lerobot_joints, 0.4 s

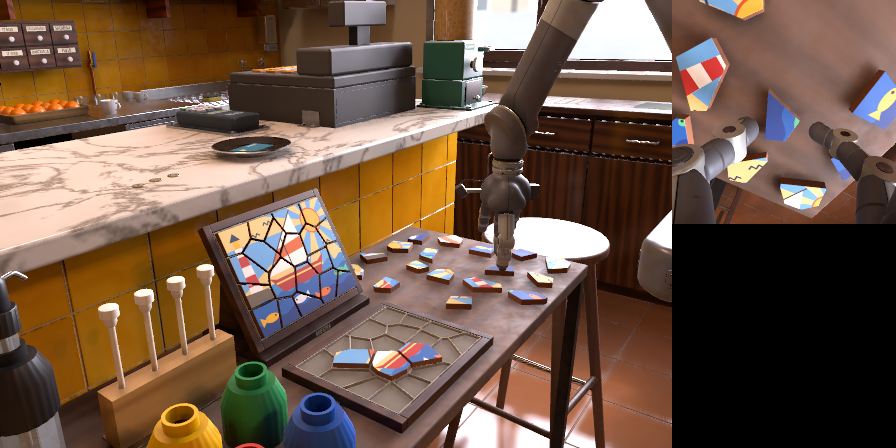R joints -5 24 -14 128 4 33 32, 468 -54 46, 0 0 -100, 52 -86 0, 50, tips 0 -38 176, 30 125 157, 0 36 178, -30 123 159. Torso joints 708. Base. Camera -15 1039 517, 62 -71 -33, -76 -65 -3
{"j1.pos": -4.6, "j2.pos": 24.3, "j3.pos": -13.6, "j4.pos": 128.4, "j5.pos": 3.9, "j6.pos": 32.6, "j7.pos": 32.0, "grip.pos": 33, "thumb_x.pos": 0.0, "thumb_y.pos": -37.6, "thumb_z.pos": 176.3, "index_x.pos": 30.3, "index_y.pos": 124.6, "index_z.pos": 156.9, "middle_x.pos": 0.0, "middle_y.pos": 35.6, "middle_z.pos": 177.8, "ring_x.pos": -30.3, "ring_y.pos": 122.8, "ring_z.pos": 158.7, "t1.pos": 707.6, "forward.pos": 0.0, "left.pos": 0.0, "turn_left.pos": 0.0}

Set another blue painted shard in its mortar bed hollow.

{"j1.pos": -4.7, "j2.pos": 24.8, "j3.pos": -13.5, "j4.pos": 128.6, "j5.pos": 4.2, "j6.pos": 31.8, "j7.pos": 32.2, "grip.pos": 33, "thumb_x.pos": 0.0, "thumb_y.pos": -37.8, "thumb_z.pos": 176.6, "index_x.pos": 30.3, "index_y.pos": 124.1, "index_z.pos": 157.5, "middle_x.pos": 0.0, "middle_y.pos": 35.1, "middle_z.pos": 177.8, "ring_x.pos": -30.3, "ring_y.pos": 125.3, "ring_z.pos": 156.4, "t1.pos": 707.6, "forward.pos": 0.0, "left.pos": 0.0, "turn_left.pos": 0.0}
